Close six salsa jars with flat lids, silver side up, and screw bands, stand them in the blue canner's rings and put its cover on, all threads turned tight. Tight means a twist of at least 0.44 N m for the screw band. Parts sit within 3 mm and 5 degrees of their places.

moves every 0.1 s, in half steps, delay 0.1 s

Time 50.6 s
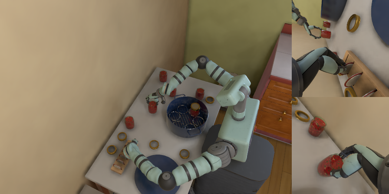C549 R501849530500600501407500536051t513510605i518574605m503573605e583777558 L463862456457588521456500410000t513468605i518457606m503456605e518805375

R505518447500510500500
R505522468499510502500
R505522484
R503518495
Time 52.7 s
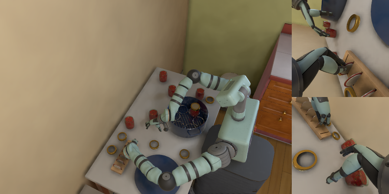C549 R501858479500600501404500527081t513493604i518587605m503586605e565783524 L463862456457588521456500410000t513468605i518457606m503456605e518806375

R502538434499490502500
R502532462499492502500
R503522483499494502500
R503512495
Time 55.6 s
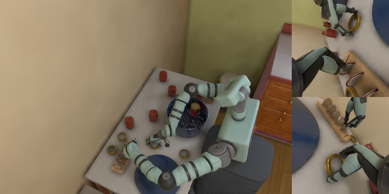C549 R501874466500600499402500520069t513496605i518583605m503572605e563794516 L463860456457588521456500410000t513468605i518457606m503456605e518805375

Rt500504500i500496500m500496500 L503468502
R503492502t500494499i500494499m501500500 L503466502
R503472502500498500500t500502500i500501500m500498500 L505458503502500497500
R504446505t500517501i500495501m500497499 L510452511504500493500e495480509
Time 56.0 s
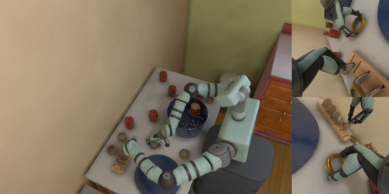C549 R501871466500600500402500520063t513499605i518575606m504574606e563793517 L463853456458588522456501410000t513468605i518457606m503456605e518801374

R511418513500494500500t501528498i500487500m500491498 L527450541513496482500
R520398528500492500500t501523498m500489498 L546450571521494473500
R531396550498490499500 L560458591522496471500
R541406568498488499500i499487500 L566468601522498474500e485510542
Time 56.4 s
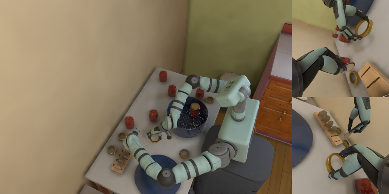C549 R505852472500600499401500514058t513504605i518575606m503574605e567779527 L472843470472591532460519410000t513468605i518457606m503455605e516800379

R550420580498486499500 L566474604521498475500
R556434591498486499500 L567478602520500477500e486532547
R559448597500488500500 L567484602523500476500
R561458601501490498500e577476594 L566488601527500474500
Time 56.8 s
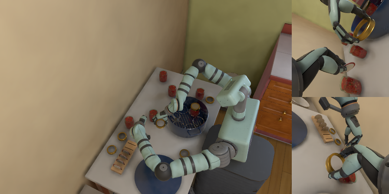C549 R515838491499600498400499504058t513504605i517575606m503574605e580769549 L486839494489588546467540415000t513468605i518457606m503455605e513805389

R565466603501490498500e588482591 L564492596531502472500e499580557
R565472606501490498500e594494588 L560502587534502469500e511612560
R565476606501490498500e603502581 L546512569535502467500e525620556
R564476605501490498500 L530520548532502470500e534614548
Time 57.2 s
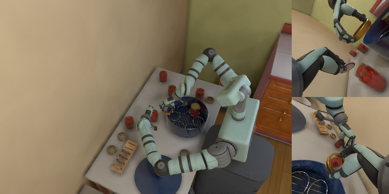C549 R527832511499600498400499498058t513504605i517575606m503574605e595766565 L498839512506577563476563426000t513468605i518457606m503455605e513818398

R564476605501490498500 L518524525524500479500e535592535
R563476602501488498500 L509520508514500488500e529562522
R562474599501488498500 L504510500508500495500e516530512
R558476594501488498500t499522499m501490499
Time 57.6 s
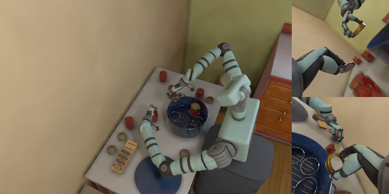C549 R542826537499600498401499488058t513504605i517575606m503574605e627769580 L501843517517565574485576437000t513468605i518457606m503455605e520838406

R548478579503488499500
R538480562503490499500
R527482541
R516486524501498498500
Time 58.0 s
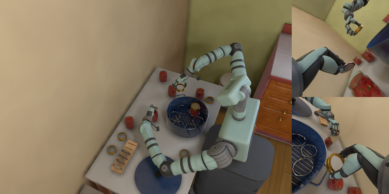C549 R550823551499600499402499481058t512503605i518574606m503573605e642772582 L501843517517565574485576437000t513468605i518457606m503455605e520838406

R508492510
hold
Rt502522499
hold
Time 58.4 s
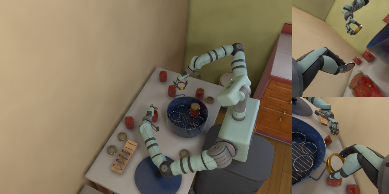C549 R551822552500600499402499481058t512503605i518574606m503573605e643772582 L501843517517565574485576437000t513468605i518457606m503455605e520838406

hold
hold
L500498496
R500498496
hold
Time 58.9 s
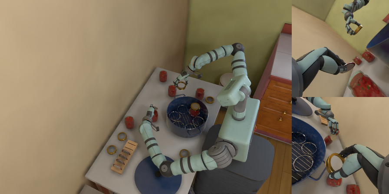C549 R551822552500600500402500481058t512503605i518574606m503573605e643772582 L501843517517565574485576437000t513468605i518457606m503455605e520838406

L502496497
hold
hold
L501502494499496495500
L499512490498490487500e511520493
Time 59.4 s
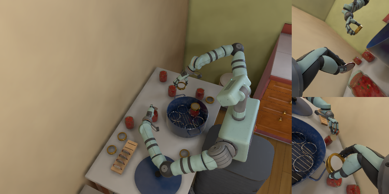C549 R551822552500600500402500481058t512503605i518574606m503573605e643772582 L501843517517565574486576437000t513468605i518457606m503455605e520839405

L499514490500490488500e515524495
L501510491500496496500e510516499
L501506494
L500506496
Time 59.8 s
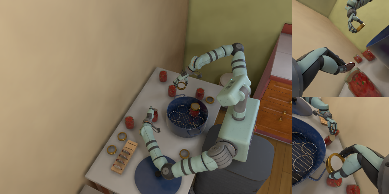C549 R551822552500600500402500481058t512503605i518574606m503573605e643772582 L501847515517564575494576436000t513468605i518457606m503455605e522842403

L500502496
hold
hold
R500494496 Lt502493498i499505498m500501500
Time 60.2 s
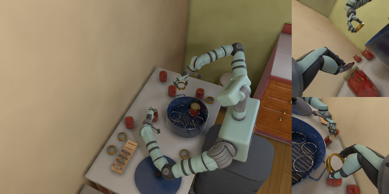C549 R551822552500600500402500481058t512503605i518574606m503573605e643772582 L501848515517564575494576436000t513468605i518457606m503455605e523843403

R494480490498496499500 L503498499497500501500t501496499i500503499
R485464482497490498500 L501500498496500500500t500501500i500499500m500500499
R466450464496486500500 L502500497495500501500m500499500
R448442446496484500500 L502500497492500502500t500501500i500498500m500498500
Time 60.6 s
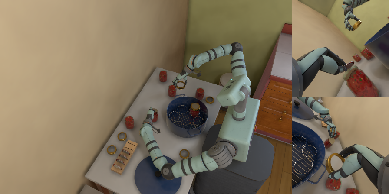C549 R548817549501600498403500476058t512503605i518574606m503573605e641771582 L501848515517566573494575434001t513470605i518457606m503455605e522842403

R431440436496484500500 L499498497489500503500t500502500i500498500m500497500
R421442433498486499500e402468470 L501498498486500504500t500503500i500497500m500496500
R415446436500486500500 L502498497484500504500t500508500i500489500m500491501
R413456439499488502500 L501494494484500504500t500512500i500484500m500486501
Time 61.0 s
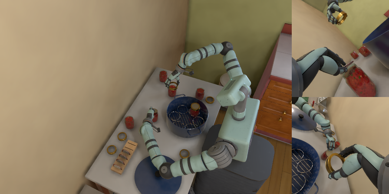C549 R530804534503600496407501463058t513503605i518574606m503573605e617764575 L501849515515574566492567426010t513474605i518452606m503450605e518835402

R412478444501488503500 L500492493486500504500t500516499i500481499m500484500
R414506449502486504500 L500492488487500502500t500517500i500482500m500483500
R421544461502486504500 L497492477490496494500t500518500i500482500m500482500
R434578470502488504500e428542472 L494492471493492480500t500518500i500483500m500482500
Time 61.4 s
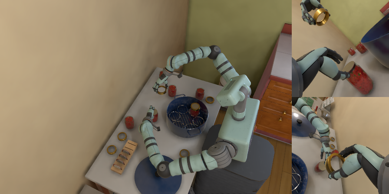C549 R511805523503600497411501454058t513503605i518574606m503573605e597766566 L500848511515580559493560420052t512493605i518429606m503429606e516829400

R453598482502490504500 L491498476494484459500t500517498i500483499m500482500
R469608489502492504500 L490508485493476445500
R481610496502494504500 L488520493493472438500i500494498
R489606498502496504500 L487528499493472433500
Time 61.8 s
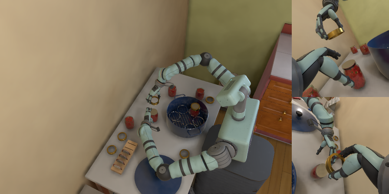C549 R502828520501600499415500448058t513503605i518574606m503573605e588778564 L497850508535573559528552419081t512509604i518412605m503411606e516828396

R497592498 L485538505493472433500
R500574500501498503500e487538499 L488542509495472434500e513534517
R503556499 L496542514497472433500e515540518
R503538499502498501500t502522498 L503540518498472436500i500497499e512532519
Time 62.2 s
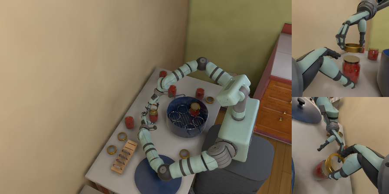C549 R501846520500600499416500446058t513503605i518574606m503573605e585786564 L495859510555551566565524428081t512510603i518414605m503411606e518834399

R503520499 L517536526499474446500e513530521
R503504499500500500500 L526528534500480456500e513524526
L527518532501488475500e507516527
L523510528500496493500
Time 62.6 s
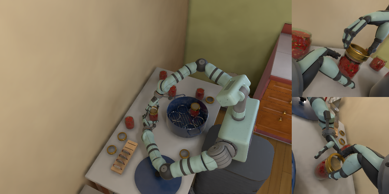C549 R501849520500600500416500446058t514503605i518574606m503573605e585787564 L499866517558532575579500439081t512510603i518412605m503411606e520839403

L514504515
hold
R503496499 L503496499
hold
hold
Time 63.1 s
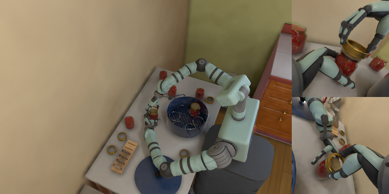C549 R501848520500600500416500446058t514503605i518574606m503573605e585787564 L501867519558532575579500439081t512510603i518412605m503411606e520839405

hold
hold
R504498500 L502496501
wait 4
Rt500522499 L503496499
hold
hold
R503496499
hold
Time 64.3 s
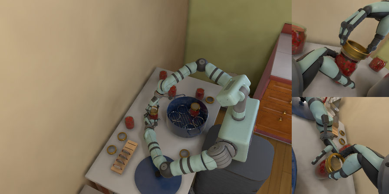C549 R502848520500600500416500446058t513503605i518574606m503573605e585787564 L501866519558533575579500439081t512510603i518412605m503411606e520839405

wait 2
Lt500498500i500501500
L507498504t500490501i500506500m501506499
L509498508t500484501i500511500m501511499
L506498506t500485501i500510500m500511500
L503498502t500494500i500510499m500513500
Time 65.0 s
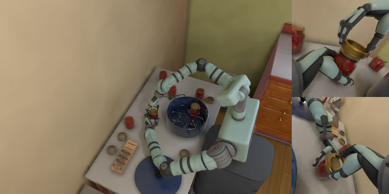C549 R502848520500600500416500446058t513503605i518574606m503573605e585787564 L502867520558533575579500439066t512498604i518422605m504419605e520839406

Lt500496500i500502500m500501500
Lt501486500i500507501m500502500
Lt501474499i499512501m500503500
Lt501473498i499516500m500507500
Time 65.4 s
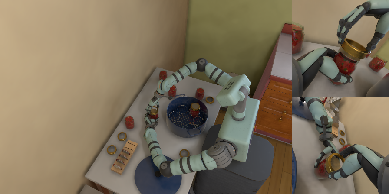C549 R502848520500600500416500446058t513503605i518574606m503573605e585787564 L502867520558533575579500439062t513497604i518423605m504422605e520839406

R503498499499500502500 Lt501474497i499519499m500509499
R506502501491500511500 Lm500510499
R510506503484500519500
R510508503490498522500
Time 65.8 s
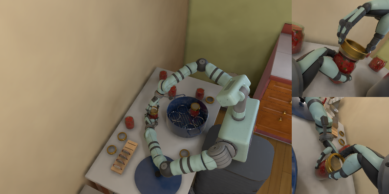C549 R502849520495600495416493446058t513503605i518574606m503573605e588790568 L502867520558532575579500439060t513495605i518424605m504422605e520839406

R508506502496498519500t499522499i499488500m501491500
R501506498499500509500
R495504497
R492504498500500493500
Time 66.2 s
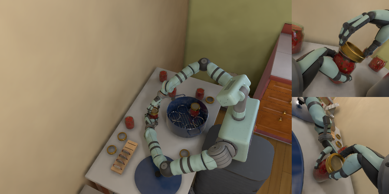C549 R502851520485599492418483446058t512503605i517574606m504574606e590792570 L502867520558533575579500439060t513495605i518424605m503422605e520839406

R493504500498500483500
R496504500498500480500
R498502499498500483500
R501500498499500486500
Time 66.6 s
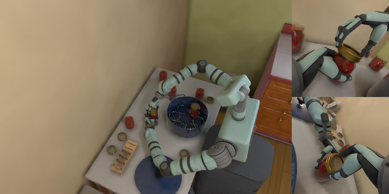C549 R501853521496600491416492446058t512503605i517574606m504573606e586794566 L502867520558533575579500439059t513495605i518423605m503422605e520839406

R503500499499500490500t502522499
R504498498499500495500
hold
R503498499
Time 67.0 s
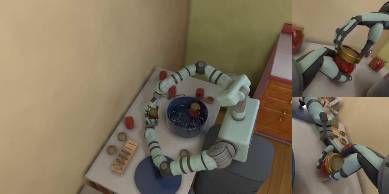C549 R501853520503599490416497446058t512503605i517574606m504573606e585795565 L502867520558533575579500439060t513495605i518424605m503423605e520839406

hold
R503498499500504500500
R503498499502516501500
R503498499503532499500
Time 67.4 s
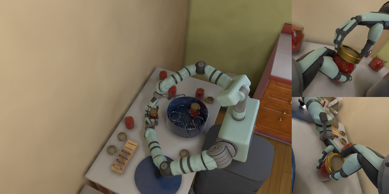C549 R501853520503599490414497448058t512503605i517574606m504573606e585793565 L502867520558533575579500439060t513495605i518424605m504423605e520839406

R503498499501552498500e493428477
R504498498500566500500e485400454
R505500499498574499500e479422448 Lt500474496
R505500499498582499500t503522499e483472467
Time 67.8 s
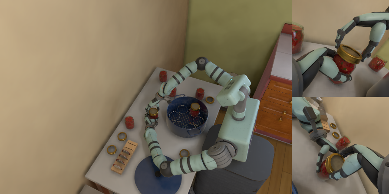C549 R501853521499600490401498487058t512503605i518574606m504573606e583776558 L502867520558533574579500438060t513495605i518424605m503423605e521839406

R503498499500588500500
R503498499500596500500
R504498498500602500500
R505498496500604500500
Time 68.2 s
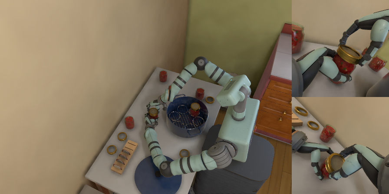C549 R501853521493599492415498552058t513503605i518574606m504573606e577772547 L502867520558533575579500439059t512495604i518424605m503423605e520839406

R505498496501606498500
R504498498501606498500
R502498497501600498500
R503498495500564500500
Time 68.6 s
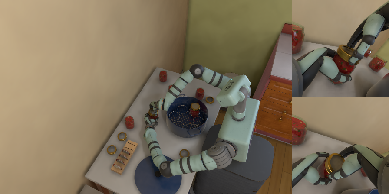C549 R501853521489599500476497597058t513503605i518574606m504573606e568774527 L502867520558532575579500439059t512495604i518423605m503422605e520839406

R505498496498524499500t503523499m500491499
hold
hold
hold
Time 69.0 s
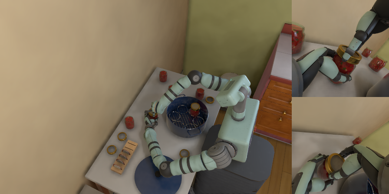C549 R501853520490599502495498600058t513503605i517574606m503573606e567775524 L502867520558533575579500439059t512495604i518424605m503422605e520839406

R503498499500500500500
Rt502513500i500494500m500495499
R504498500500498500500t500501500i500499500m500499500
R504498500500496500500t500499500i500501500m500501500
